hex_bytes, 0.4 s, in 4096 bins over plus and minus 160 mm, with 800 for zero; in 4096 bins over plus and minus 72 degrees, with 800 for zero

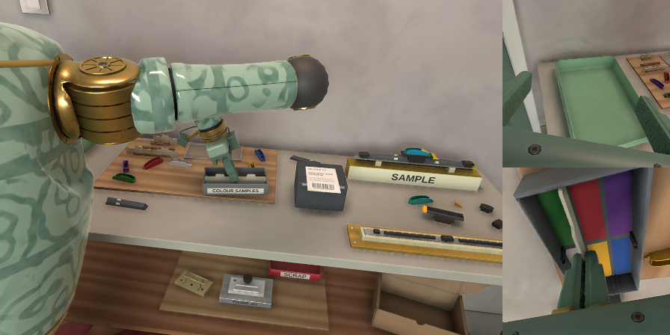R -24 475 802, 38 92 2, -6 0 100, 2. L -791 188 740, 42 41 81, 87 6 -49, 110. Base. Camera 522, 2 49 87, 100 -4 0

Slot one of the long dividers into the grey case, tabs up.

8477F18BB800800800FFF800800800800800800000800800800
